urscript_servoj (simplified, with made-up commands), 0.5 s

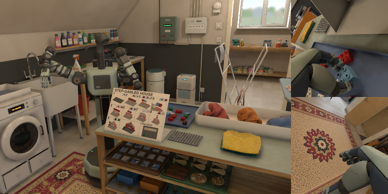R joints 170 59 50 103 83 -19 -52, 435 -356 291, 0 0 -100, 100 0 0, 81, tips 13 -10 103, 18 89 104, 3 90 105, -11 90 102. L joints 147 -11 -24 126 -8 9 24, 465 330 55, -2 0 -100, -85 -53 1, 26, tips 13 -19 104, 20 -57 105, 5 -58 105, -8 -36 47. Torso joints 646. Base. Camera 2085 174 701, -94 10 -31, 11 99 -2
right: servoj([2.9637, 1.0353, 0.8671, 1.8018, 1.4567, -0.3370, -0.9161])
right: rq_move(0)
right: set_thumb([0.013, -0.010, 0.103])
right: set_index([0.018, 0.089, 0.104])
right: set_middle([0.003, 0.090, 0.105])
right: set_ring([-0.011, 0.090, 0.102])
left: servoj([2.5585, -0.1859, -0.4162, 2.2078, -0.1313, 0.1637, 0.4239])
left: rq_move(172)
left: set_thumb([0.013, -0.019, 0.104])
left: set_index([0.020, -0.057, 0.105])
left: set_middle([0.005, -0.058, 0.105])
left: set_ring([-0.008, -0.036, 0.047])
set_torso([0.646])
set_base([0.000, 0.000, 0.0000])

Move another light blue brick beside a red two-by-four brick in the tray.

right: servoj([2.9629, 1.0347, 0.8670, 1.8012, 1.4562, -0.3369, -0.9162])
left: servoj([2.5421, -0.1805, -0.4153, 2.2044, -0.1287, 0.1772, 0.4257])
left: rq_move(219)
left: set_thumb([0.015, -0.039, 0.099])
left: set_index([0.019, -0.047, 0.102])
left: set_middle([0.005, -0.048, 0.101])
set_base([0.000, 0.000, -0.0005])
